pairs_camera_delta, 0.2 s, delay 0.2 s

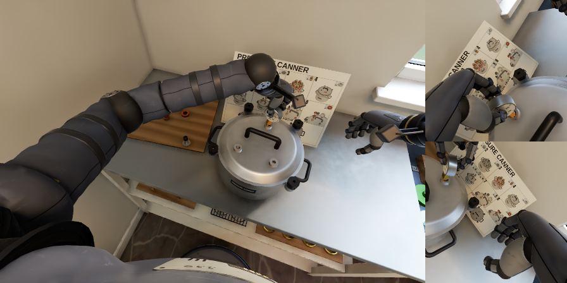R 380 2 539, 0 55 84, -7 -83 55, 34, tips 16 22 124, 21 71 125, 4 72 125, -13 72 121, -28 74 109. L 192 -94 628, 2 53 84, -76 55 -33, 15, tips 16 -31 125, 24 -61 125, 6 -60 125, -10 -43 56, -22 -41 51. Base. Head 12 57. Camera 729, 0 -55 -84

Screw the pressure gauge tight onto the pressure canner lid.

R: position x=+0 y=-1 z=+1 rotation rx=-0.1 ry=+0.0 rz=+0.0 grip=+1 thumb thumb_x=+0 thumb_y=+0 thumb_z=+0 index index_x=+0 index_y=+1 index_z=+0 little little_x=+0 little_y=+0 little_z=+0 | L: position x=-2 y=+1 z=+5 rotation rx=+0.1 ry=+9.7 rz=+14.9 grip=-14 thumb thumb_x=+1 thumb_y=-18 thumb_z=-6 index index_x=-2 index_y=+10 index_z=-3 middle middle_x=-1 middle_y=+9 middle_z=-3 ring ring_x=+0 ring_y=+1 ring_z=+0 little little_x=+1 little_y=+1 little_z=+1 | base forward=+0 left=+0 turn_left=+0.0
